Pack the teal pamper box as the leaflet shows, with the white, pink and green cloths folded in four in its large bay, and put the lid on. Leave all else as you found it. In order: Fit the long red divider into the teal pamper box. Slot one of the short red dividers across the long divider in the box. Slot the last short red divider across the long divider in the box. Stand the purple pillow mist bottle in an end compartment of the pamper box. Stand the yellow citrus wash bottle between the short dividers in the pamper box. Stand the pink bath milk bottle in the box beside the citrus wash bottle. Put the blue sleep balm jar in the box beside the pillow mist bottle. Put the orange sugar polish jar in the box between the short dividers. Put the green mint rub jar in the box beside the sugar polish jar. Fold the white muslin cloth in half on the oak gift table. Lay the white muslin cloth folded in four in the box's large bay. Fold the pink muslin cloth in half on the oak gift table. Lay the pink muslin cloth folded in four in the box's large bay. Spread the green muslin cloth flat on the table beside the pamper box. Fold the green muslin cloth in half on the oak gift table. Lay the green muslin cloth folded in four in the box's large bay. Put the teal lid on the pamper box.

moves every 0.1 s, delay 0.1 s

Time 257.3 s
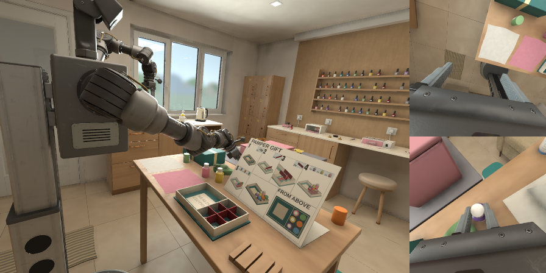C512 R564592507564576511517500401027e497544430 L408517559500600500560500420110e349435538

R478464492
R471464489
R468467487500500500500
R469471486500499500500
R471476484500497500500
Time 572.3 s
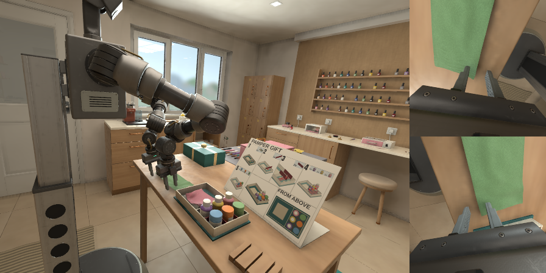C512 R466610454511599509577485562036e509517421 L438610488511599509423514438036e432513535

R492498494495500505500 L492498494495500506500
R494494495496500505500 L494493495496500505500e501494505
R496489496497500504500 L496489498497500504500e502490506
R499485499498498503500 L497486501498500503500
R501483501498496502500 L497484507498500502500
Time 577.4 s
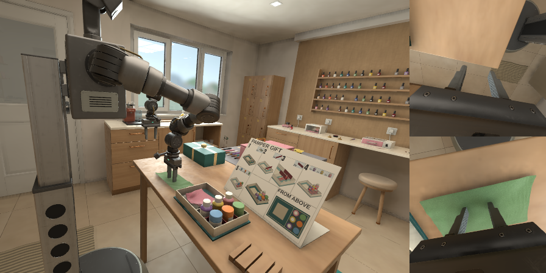C512 R463613479500600501437499578045e503512445 L414576548500600500418500443049e388480595

R500503500
hold
hold
R500502500500500500496
hold
hold
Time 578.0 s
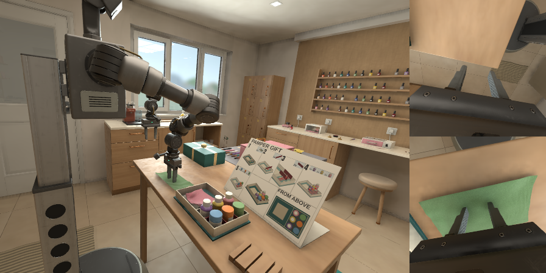C512 R463613479500600500437500578042e503512445 L414576548500600500418500443049e388480595

hold
R500502500500500500495
hold
R500502500500500500497
hold
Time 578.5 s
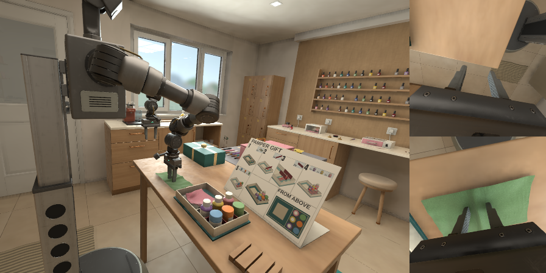C512 R463613479500600500437500578034e503512446 L414576548500600500418500443049e388480595

R500502500500500500497
hold
hold
hold
R500502500500500500494
hold
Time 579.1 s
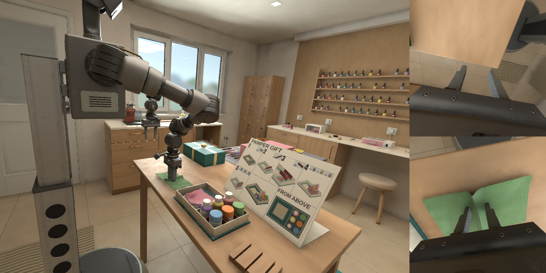C512 R463613479500600500437500578026e503512446 L414576548500600500418500443049e388480595

hold
hold
R500502499500500500495
hold
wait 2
R500502500500500500495
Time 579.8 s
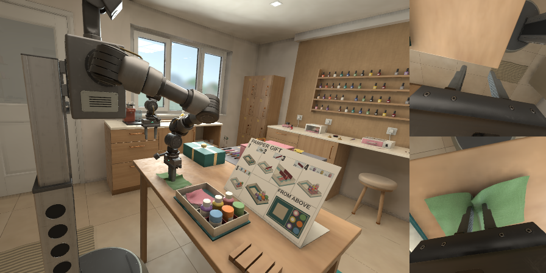C512 R463613479500600500437500578021e503512445 L414576548500600500418500443049e388480595

hold
R500502500500500500497
hold
R500502500500500500497
hold
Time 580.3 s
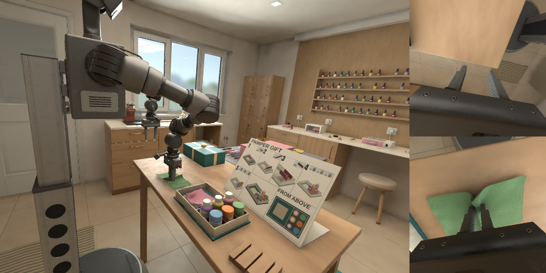C512 R463613479500600500437500578011e503512445 L414576548500600500418500443049e388480595

R500502500500500500497
hold
R500502499500500500497
hold
R500502499500500501504
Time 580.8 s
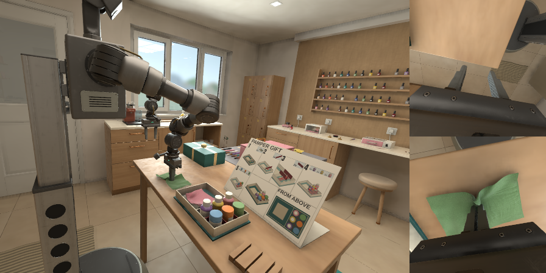C512 R463613479500600500437500578004e503512445 L414576548500600500418500443049e388480595

hold
R500502500500500500495
hold
hold
hold
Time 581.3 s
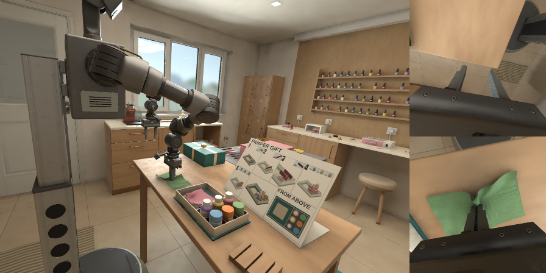C512 R463613479500600500437500578003e503512445 L414576548500600500418500443049e388480595

R500502499
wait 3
R500500499
R500497499
R500492500
R500486500
R500481500
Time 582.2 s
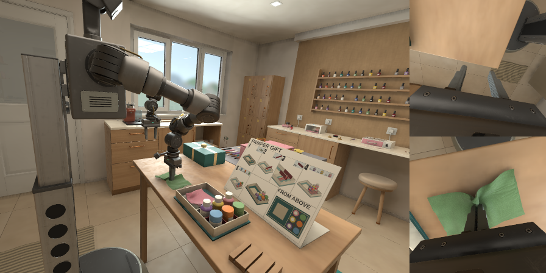C512 R463611479500600501437500578003e504510445 L414576548500600500418500443049e388480595

R500477499e505481503
R500474500e505478504
R500472500
R501472500
R502473500500501500500
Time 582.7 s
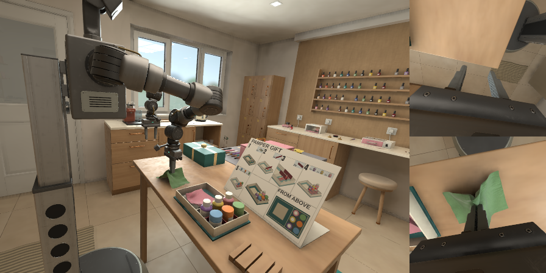C512 R463599479500600501437499578003e506500446 L414576548500600500418500443049e388480595

R504473501500504500500
R504474501500507500500
R507474502500508500500
R508476502500509500500
R511480501499511500500
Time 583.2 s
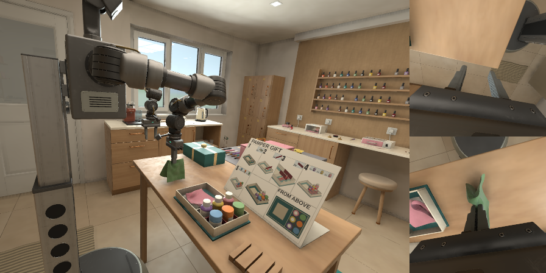C512 R465586480500600501445499583003e508490445 L414576548500600500418500443049e388480595

R515485500499513500500
R518490499500516501500
R521494498500518500500
R523498497500518500500
R523499498500518500500e506495485
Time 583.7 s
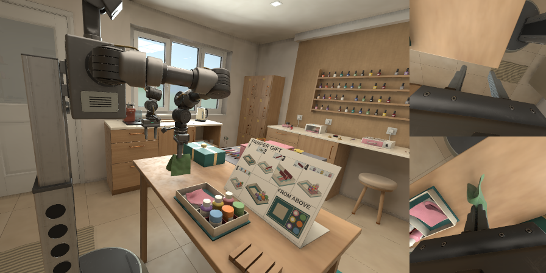C512 R474580479500600500468500595003e511486438 L414576548500600500418500443049e388480595

R523499498500518500500
R523498498500518500500
R523499498500518500500
R523499498500519500500
R523499498500518500500
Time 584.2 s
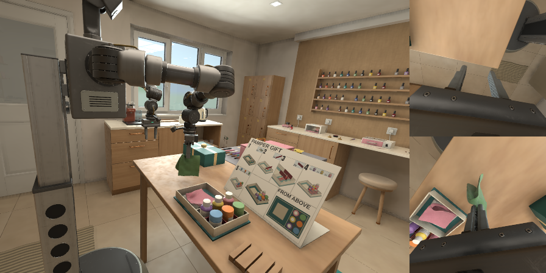C512 R485579478499600500498500600003e514484431 L414576548500600500418500443049e388480595

R523498498500518499500
R523498498500518499500
R522498498500518500500
R523499498500519500500
R523499498500519500500
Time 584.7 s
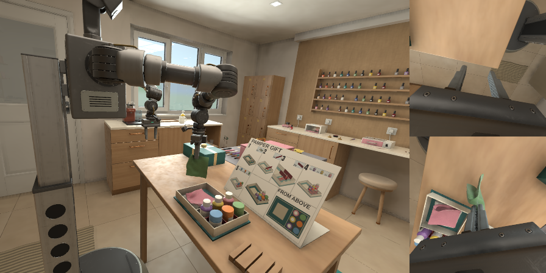C512 R496578477500600500530500596003e515484425 L414576548500600500418500443049e388480595

R523499497500518500500
R523498497500518500500
R523499496500518500500
R522500495500518500500e502499493
R520502492500515500500e502499491
